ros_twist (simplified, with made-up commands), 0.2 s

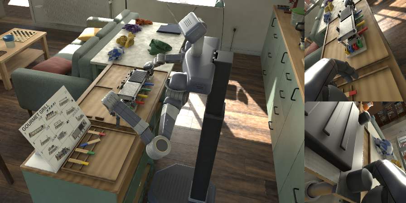R 436 -532 49, 0 -36 -93, 97 -23 8, 27, tips 14 25 124, 24 67 125, 6 68 125, -10 43 56, -22 41 51. L 362 308 231, -1 0 -100, -26 97 0, 66, tips 15 -6 125, 24 -88 126, 6 -87 125, -10 -40 66, -21 -39 59. Base. Camera -85 1356 1154, 20 -79 -58, -96 -27 3

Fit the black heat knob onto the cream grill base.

right_twist: {linear: {x: 0.000, y: 0.000, z: 0.000}, angular: {x: 0.00, y: 0.00, z: 0.00}}
right_gripper: {position: 0.032}
right_thumb: {thumb_x: 0.000, thumb_y: -0.032, thumb_z: 0.001}
right_index: {index_x: -0.001, index_y: 0.024, index_z: 0.000}
right_middle: {middle_x: 0.000, middle_y: 0.025, middle_z: 0.001}
right_ring: {ring_x: 0.000, ring_y: 0.000, ring_z: 0.000}
right_little: {little_x: 0.000, little_y: 0.000, little_z: 0.000}
left_twist: {linear: {x: 0.000, y: 0.000, z: 0.000}, angular: {x: 0.00, y: 0.00, z: 0.00}}
left_gripper: {position: 0.066}
left_thumb: {thumb_x: 0.000, thumb_y: 0.000, thumb_z: 0.000}
left_index: {index_x: 0.000, index_y: 0.000, index_z: 0.000}
left_middle: {middle_x: 0.000, middle_y: 0.000, middle_z: 0.000}
left_ring: {ring_x: 0.000, ring_y: 0.000, ring_z: 0.000}
left_little: {little_x: 0.000, little_y: 0.000, little_z: 0.000}
cmd_vel: {linear: {x: 0.000, y: 0.000}, angular: {z: 0.00}}
